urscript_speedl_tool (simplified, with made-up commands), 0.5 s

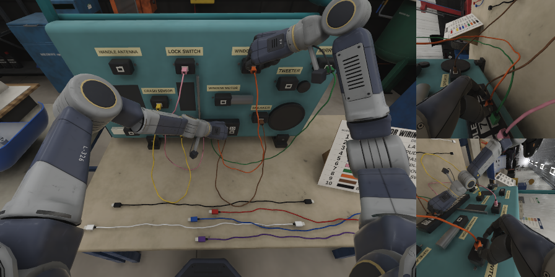R 151 246 524, -1 70 71, -100 3 -5, 11, tips 15 28 124, 15 66 126, 6 43 74, -10 40 66, -21 39 59. L 44 576 536, 2 74 67, -99 -6 9, 2, tips 16 -36 124, 16 -61 126, 7 -45 63, -10 -43 56, -22 -42 51. Base. Head 0 48. Camera 710, 0 75 67, 100 0 0

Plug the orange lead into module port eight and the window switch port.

right: speedl(in_tool([0.000, 0.000, 0.000, 0.00, 0.00, 0.00]), a=5)
right: rq_move(225)
right: set_thumb([0.000, 0.000, 0.000])
right: set_index([0.000, 0.000, 0.000])
right: set_middle([0.000, 0.000, 0.000])
right: set_ring([0.000, 0.000, 0.000])
right: set_little([0.000, 0.000, 0.000])
left: speedl(in_tool([-0.001, 0.000, 0.000, 0.00, 0.00, 0.00]), a=5)
left: rq_move(229)
left: set_thumb([0.001, 0.056, 0.017])
left: set_index([-0.010, -0.063, 0.021])
left: set_middle([0.000, 0.000, 0.000])
left: set_ring([0.000, 0.000, 0.000])
left: set_little([0.000, 0.000, 0.000])
set_base([0.000, 0.000, 0.000])
set_head([0.00, 0.00])
